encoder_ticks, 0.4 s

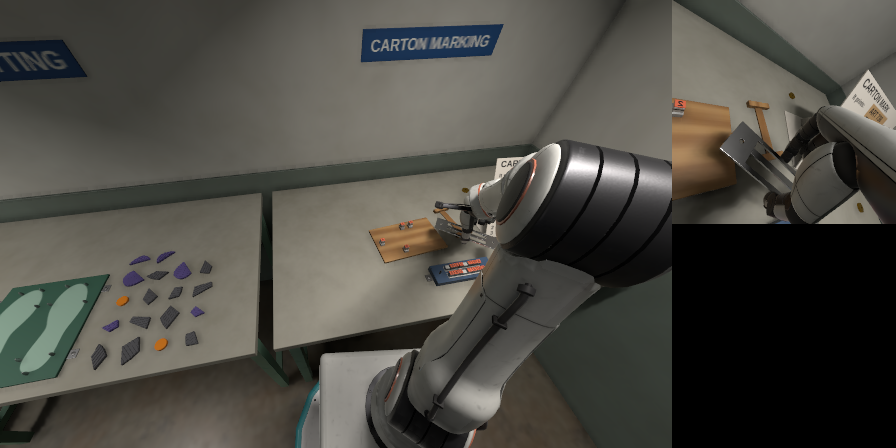R joints 33 12 120 -35 12 18, 543 -332 93, -6 -18 -98, 88 -48 3, 32, tips 22 29 176, 21 101 178, 9 64 89, -15 61 79, -31 60 72. Torso joints 463. Base. Camera 20 152 729, 67 -3 -74, -5 -100 0
2424,2180,3411,1649,2187,2257,32,22,29,176,21,101,178,9,64,89,-15,61,79,-31,60,72,463,0,0,2048

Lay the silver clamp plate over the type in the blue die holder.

2459,2151,3448,2062,2158,1793,17,22,45,174,23,86,175,9,64,89,-15,62,79,-30,59,72,463,0,0,2048
